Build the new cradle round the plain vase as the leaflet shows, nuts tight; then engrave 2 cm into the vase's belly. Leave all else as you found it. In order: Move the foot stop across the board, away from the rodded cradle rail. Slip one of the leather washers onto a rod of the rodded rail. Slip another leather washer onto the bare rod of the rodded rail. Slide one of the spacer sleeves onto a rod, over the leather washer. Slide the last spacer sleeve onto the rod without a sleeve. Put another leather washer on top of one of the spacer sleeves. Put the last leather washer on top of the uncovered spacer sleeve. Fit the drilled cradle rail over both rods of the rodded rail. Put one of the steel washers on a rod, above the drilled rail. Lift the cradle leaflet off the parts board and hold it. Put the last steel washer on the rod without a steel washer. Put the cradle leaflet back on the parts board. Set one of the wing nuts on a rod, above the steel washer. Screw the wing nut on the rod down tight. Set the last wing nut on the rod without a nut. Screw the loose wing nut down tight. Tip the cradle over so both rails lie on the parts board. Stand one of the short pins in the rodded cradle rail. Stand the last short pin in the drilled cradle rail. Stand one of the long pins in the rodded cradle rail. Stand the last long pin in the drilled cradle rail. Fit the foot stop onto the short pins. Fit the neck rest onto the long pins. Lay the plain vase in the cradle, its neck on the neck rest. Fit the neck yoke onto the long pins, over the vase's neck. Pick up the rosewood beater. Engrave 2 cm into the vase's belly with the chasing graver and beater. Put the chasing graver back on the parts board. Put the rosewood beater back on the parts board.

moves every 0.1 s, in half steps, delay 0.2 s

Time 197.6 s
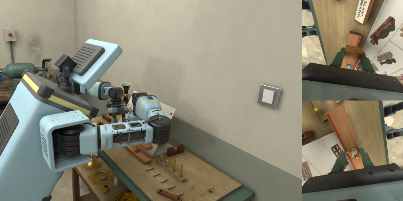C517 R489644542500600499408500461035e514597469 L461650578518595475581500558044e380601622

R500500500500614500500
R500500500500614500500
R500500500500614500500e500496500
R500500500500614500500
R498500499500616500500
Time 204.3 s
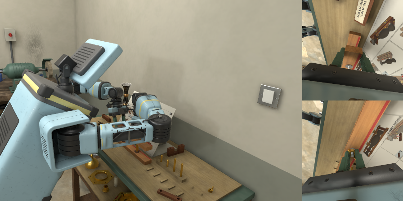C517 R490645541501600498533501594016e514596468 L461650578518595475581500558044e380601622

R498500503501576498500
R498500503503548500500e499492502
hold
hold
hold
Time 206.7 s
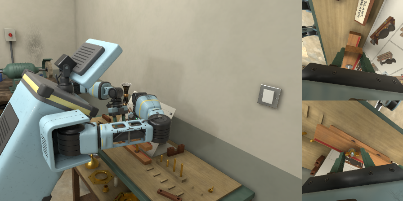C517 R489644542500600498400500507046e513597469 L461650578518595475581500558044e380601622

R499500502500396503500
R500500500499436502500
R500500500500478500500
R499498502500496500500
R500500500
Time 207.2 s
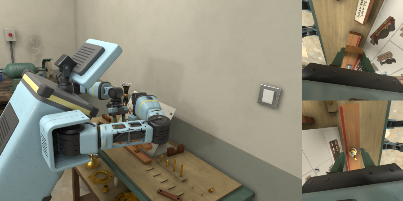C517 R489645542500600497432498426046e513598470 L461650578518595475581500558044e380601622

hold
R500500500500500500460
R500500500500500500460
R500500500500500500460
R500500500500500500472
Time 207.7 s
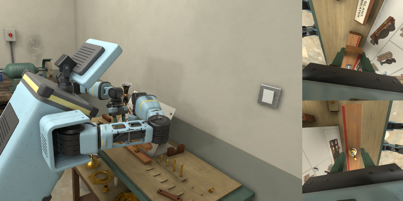C517 R489645542500600497434498425042e513598470 L461650578518595475581500558044e380601622

hold
hold
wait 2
R502500501500506500500
R502500501501532498500
R500500500501560498500e500496500
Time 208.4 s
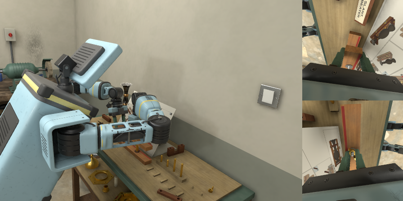C517 R489645542500600497434498425016e513598470 L461650578518595475581500559044e380601622

R500500500501574498500
R501500498501576498500
R501500498500576497500e500492500
R501500498498574499500
R500500497498556499500
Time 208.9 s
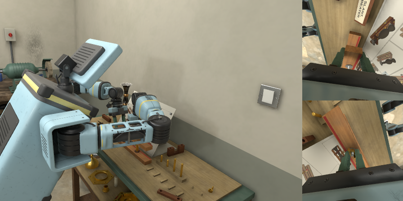C517 R489645542501600498406500467016e513597470 L461650578518595475581500559044e380601622

R500500497500536500500
R501500498500528500500
R501500498500528500500
R501500498498528499500
R501500498498526499500
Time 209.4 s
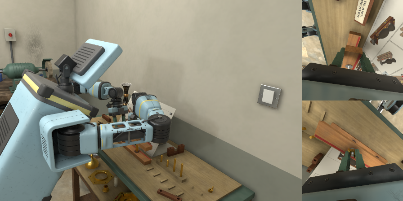C517 R489645542500600498401501511016e513597469 L461650578518595475581500558044e380601622

R501500498500526500500
R500500497501526498500
R500500497500528497500
R501502498498528499500
R501502498500528500500
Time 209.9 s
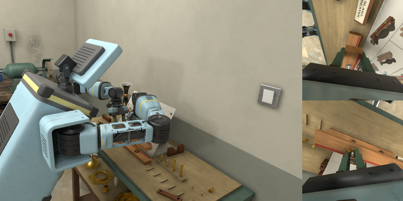C517 R489645542501600498406501534016e513597469 L461650578518595475581500558044e380601622

R501502498500526500500e500496500
R500502497500526500500
R501502498498528499500
R501502498498528499500
R500502500500528500500
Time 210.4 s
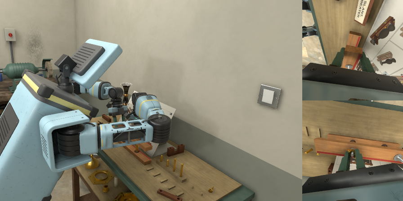C517 R489645542501600498417502555016e513596469 L461650578518595475581500558044e380601622

R498502499500528500500
R498502499500526500500
R500502500500520500500
R500502500500516500500
R500502500500514500500
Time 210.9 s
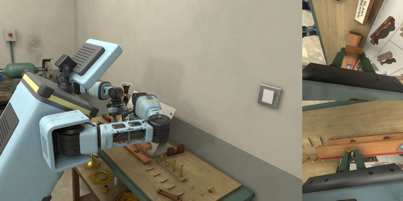C517 R490645541500600497432502573016e513597469 L461650578518595475581500558044e380601622

R498502499500514500500
R498502499500514500500
R500502500500514500500e499490502
R500502500500514500500
R500502500500514500500
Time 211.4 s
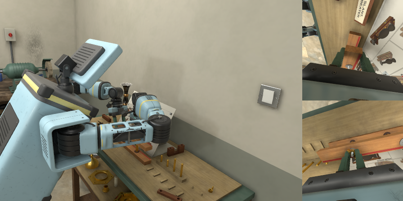C517 R490645541500600497441502580016e513597469 L461650578518595475581500558044e380601622

R498502499500514500500
R500502500500516500500
R500502500500516500500
R500502500500514500500
R498502499500514500500
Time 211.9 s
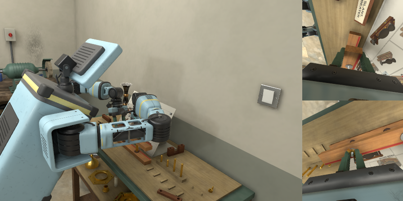C517 R490645541500600497450502587016e513595469 L461650578518595475581500558044e380601622

R498502499500514500500
R500502500500514500500
R500502500499514502500
R500502500499514502500
R498502499500516500500
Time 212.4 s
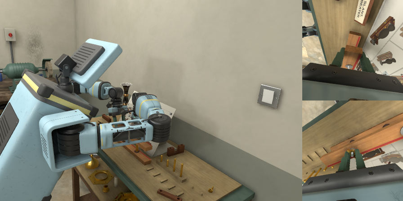C517 R490645541500600497460503591016e513596469 L461650578518595475581500558044e380601622

R497502500500524500500
R499502502500534500500
R499502502500538500500
R500500500500488500500 L500500500500500500500
hold
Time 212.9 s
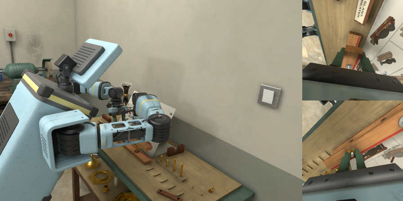C517 R489645541500600497476503597018e513596469 L461650578518595475581500558044e380601622

hold
hold
hold
R502500501501508498500
R502500501501514498500
R502500501500516500500
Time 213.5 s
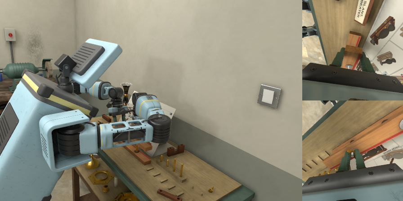C517 R489645541500600497470503595016e513596469 L461650578518595475581500558044e380601622

R502500501500518500500
R502500501500516497500
R503500502500514497500
R500500500500498500500
hold
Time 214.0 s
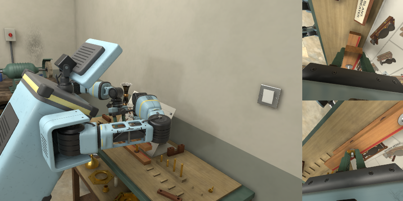C517 R489645541499600497478503598017e513596469 L461650579518595475582500558044e380601622

hold
hold
hold
R500500500500502500529 L500500500500500500518
hold
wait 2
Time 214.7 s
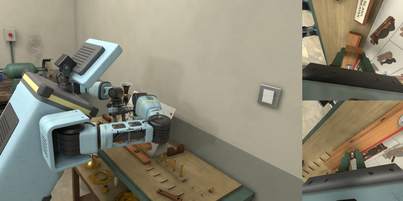C517 R489645541499600498476502597018e514597469 L461650578518595475582500558046e380601622

hold
hold
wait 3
R506476499500498500497 L497474500500498500500
R518454493500494500500 L493450502499492502500
R547452481500484500500 L480448507501480506500
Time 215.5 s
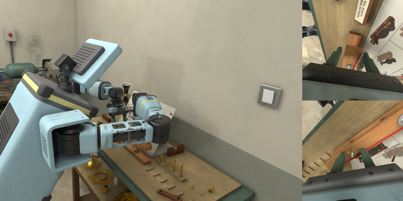C517 R489645541499600497477502597046e513597469 L461650578518595475582500558062e380601622

R577466468503474500500 L464462511501470508500
R591482459503470500500 L460470513501466508500
R595492454501472498500e514498442 L459474511501464508500
R593500450500476500500e511498443 L458476513501464508500
R590506445500480500500e509504442 L458478513501464508500
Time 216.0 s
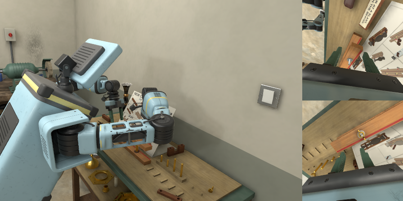C517 R504635535499600499460501592043e516593460 L455639581518596479568503573062e374595623

R586514440501484498500e508508440 L459478511501464508500e466480502
R581520436501486498500 L459478511501466508500e466482502
R578524434500490500500 L459476514501466508500e467482500
R576528432500494500500 L458478513498464509500e466482499
R575530431500496500500 L459478511498464509500e468486499
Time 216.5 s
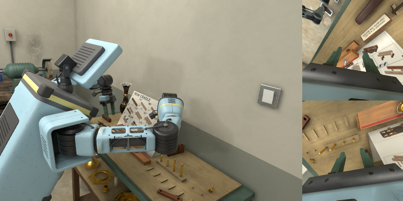C517 R528637520500600500444500583043e518595444 L443633584517598487539505592062e365590624

R573530430500496500500 L459476511501464508500
R575530431500496497500 L459476511501464508500
R575528431500494497500 L458476513501464508500
R575530431500494500500 L458478513500464510500
R575528431500496500500 L458478513500464510500
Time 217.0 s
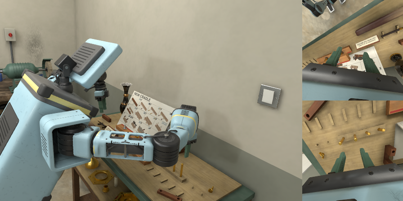C517 R549645501500600500440500580043e518599431 L432626587514599493505507600062e356587624

R575530431501496498500e496504479 L458478513501466508500
R573530430501496498500 L457478510501466508500
R572530432500496497500 L457476510501464508500
R567534438498496499500 L458476513500464510500
R546538459 L458478513500464510500
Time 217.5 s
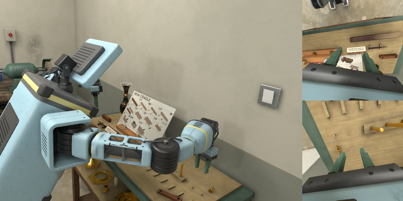C517 R571654480500600500436499577043e517602425 L419620591507600498468504595062e346584622

R522538481500498500500 L459480511501466508500
R505524496 L467482507501474506500
L478488506501482506500
L490494503500490503500
R502500501 L497498500
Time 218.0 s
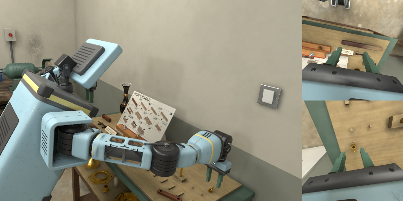C517 R579662473499600500435500576043e517605427 L410614594502600500443501582062e341584621

hold
hold
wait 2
R496516502500498500491
R493532502500494500500
R493536500
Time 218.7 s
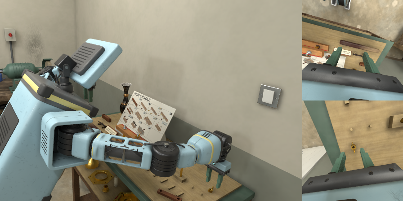C517 R579662473500600500435500576043e517605427 L408613594501600500439500579062e340584621

R496532499498496499500
R497526500
R499522502500500500500
R502512501
hold
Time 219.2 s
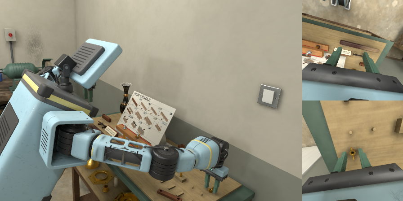C517 R578671473500600499432501573034e517608426 L408614594501600500439500579062e340584621

hold
R498500499500500500466
hold
hold
hold
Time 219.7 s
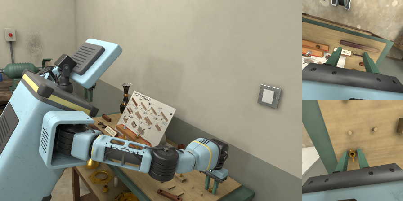C517 R578672473500600500432500573020e517609426 L408614594501600500439500579062e340584621

hold
hold
R495478506e499482494
R486454515 Le497494498
R469440534
R450442553
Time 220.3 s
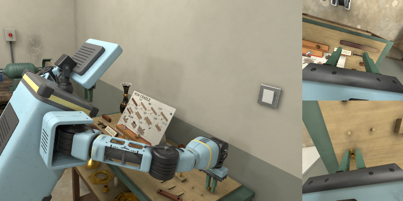C517 R577669474500600500432500573017e517608426 L409614594500600500439500579062e340584621

R440444562
R434448563
R430454565
R428460566502502501500e504482518
R428464566
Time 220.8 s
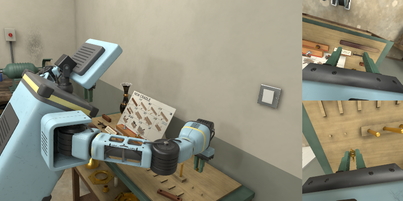C517 R562654489501600500432501574017e517602425 L408614594500600500439500579062e340583621

R426468567500502500500
R422476566499502502500
R420478565500502503500
R422480564502504501500e503488540
R422480564500504500500e502484547
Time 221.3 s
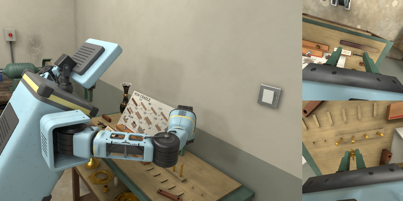C517 R540645508500600500434500575017e518599434 L408614594500600500439500579062e340583621

R420480565e500488556
R419484564499502502500e498492562
R420480565502504501500e496488562
R419484564500504500500e493490565
R420480565e489488567
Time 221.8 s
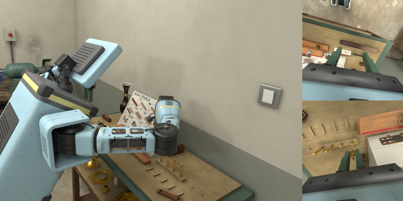C517 R520640524501600499436501577017e518596445 L408614594500600500439500579062e340583621

R420482565500502500500e484486574
R420480565502504501500
R420484565502504501500
R420480565
R420480565500502500500
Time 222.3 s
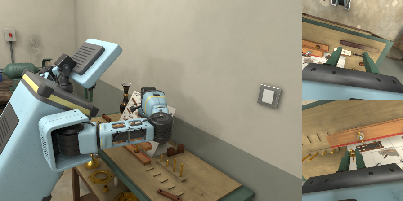C517 R498635541501600500439501579017e515593464 L408614594500600500439500579062e340583621

R424482568500504500500e460484575
R426486572e452484579
R429492574e448488576
R437496573e444492573
R456508555e458498549
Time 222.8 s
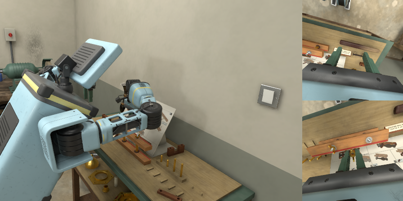C517 R477631560500600499440501580017e504589486 L408613594500600500439500579062e340583621

R474518531
R490512513
R499510502500502500500
hold
hold
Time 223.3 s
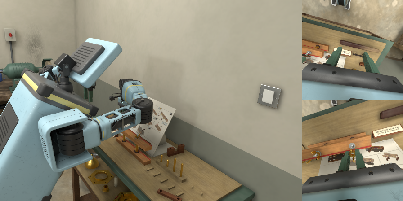C517 R469633570500600500441501580017e495589498 L408614594500600500439500579062e339582621

R500516497
R498532496
R500534497
R501524498
R500518500
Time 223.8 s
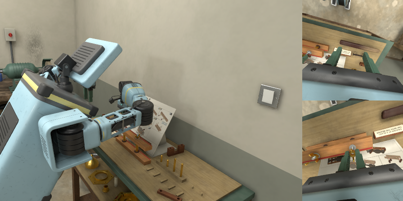C517 R468638569500600500441501581017e495591498 L408614594501600500439500579062e339582621

R498518499
R500520500
R500520500
hold
hold
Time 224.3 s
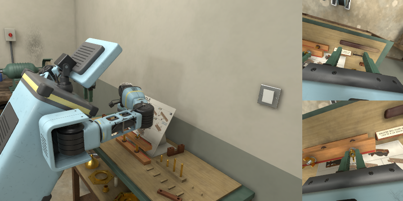C517 R468643569500600500441501581017e496594497 L408614594501600500439500579062e339582621

R500500500
hold
R500500500500500500513
hold
hold
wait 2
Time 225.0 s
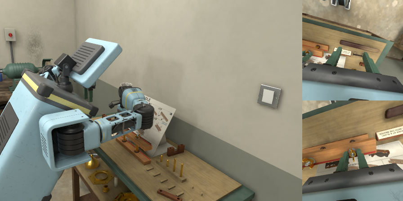C517 R468644569500600500441500581030e496595497 L408614594501600500439500579062e339582621

hold
R502474497500496500532
R506452492503492500500
R515456481506482499500
R523474470506470499500 L504502498
R528486463506464499500e535492454 L523508490500506500500
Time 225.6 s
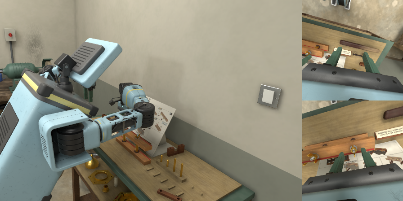C517 R469638568501600501437499578056e497593496 L408614594501600500439500579062e339582621

R528490463508464499500 L547516481500512500500
R528492463508464499500 L573522470500520500500
R529492465508464499500 L588526464500524500500
R529494465506464499500 L594532459500524500500
R528492463506464499500 L596532460500524500500e605492494
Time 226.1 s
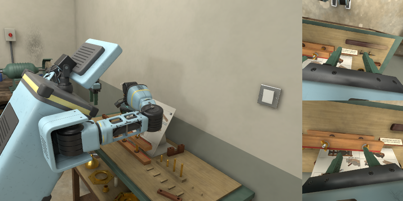C517 R476634558500600509415495553062e506592484 L420617589500600500449500586062e350581622

R525494464508464499500 L596532460500526500500e605496487
R526496462508466499500 L596532460501526498500e603500480
R526500462506466499500 L596532460501526498500e599504475
R527500465507464498500 L595530461501526498500
R527502465508464499500 L593532460498526499500
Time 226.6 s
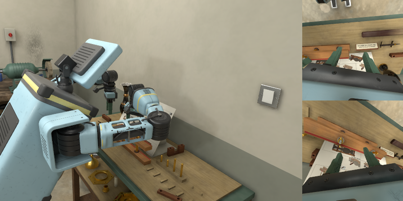C517 R484632548497599515403494522062e513594470 L446626578499600500470500595062e379580620

R526506462507464500500 L589532462498524499500
R526508462507464500500 L566530472501516498500
R526508462508464499500e511512443 L538528486501510498500
R525510464507464498500e508512446 L515518496
R525510464507464498500e505512451
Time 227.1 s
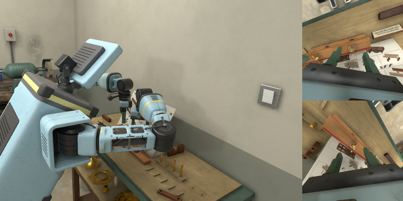C517 R492634538492597521401494487062e517598456 L467634569499600500490500599062e402584611

R525512464508466499500 L502500501
R526512462508466499500
R526512462507464498500
R524510465506466499500
R519516475506476499500
